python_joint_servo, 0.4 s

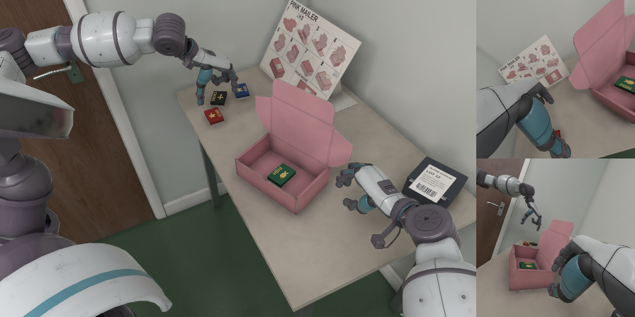R joints 79 67 -58 104 133 -35 -54, 704 -217 129, 11 55 -82, 50 68 53, 27, tips 21 34 153, 30 82 154, 6 82 154. L joints 117 65 -84 114 67 -66 39, 731 274 195, -3 3 -100, -97 25 4, 69, tips 21 3 153, 22 -118 155, 9 -55 92. Torso joints 392. Base. Camera 150 -449 864, 45 52 -72, 70 -72 -7
right.servo_j([1.373, 1.172, -1.016, 1.818, 2.329, -0.618, -0.946])
right.gripper.move(0.027)
right.move_thumb(0.021, 0.034, 0.153)
right.move_index(0.030, 0.082, 0.154)
right.move_middle(0.006, 0.082, 0.154)
left.servo_j([2.035, 1.126, -1.469, 1.992, 1.175, -1.144, 0.679])
left.gripper.move(0.069)
left.move_thumb(0.021, 0.003, 0.153)
left.move_index(0.022, -0.118, 0.155)
left.move_middle(0.009, -0.055, 0.092)
torso.move(0.392)
base.move(0.000, 0.000, 0.000)

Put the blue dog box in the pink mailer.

right.servo_j([1.374, 1.172, -1.016, 1.818, 2.328, -0.619, -0.944])
right.move_middle(0.006, 0.083, 0.155)
left.servo_j([2.003, 1.068, -1.475, 1.864, 1.041, -1.216, 0.924])
torso.move(0.391)
